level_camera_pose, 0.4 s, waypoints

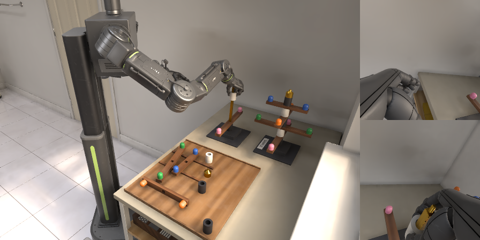R 265 503 1164, -3 94 33, 99 -2 16, 22, tips 13 18 104, 20 51 105, 5 54 105, -9 36 47, -18 35 43. L 22 542 1415, 64 51 -57, -58 -16 -80, 81, tips 13 10 103, 18 -89 104, 3 -90 105, -11 -90 102, -24 -88 86. Base. Camera 742, 0 49 87, 100 1 0
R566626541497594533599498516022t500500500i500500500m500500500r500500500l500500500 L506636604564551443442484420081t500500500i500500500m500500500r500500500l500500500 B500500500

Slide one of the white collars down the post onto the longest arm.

R566650541497594533599497516007t499517496i499495498m500489495r500499501l500500501 L506636604565551443442485420081
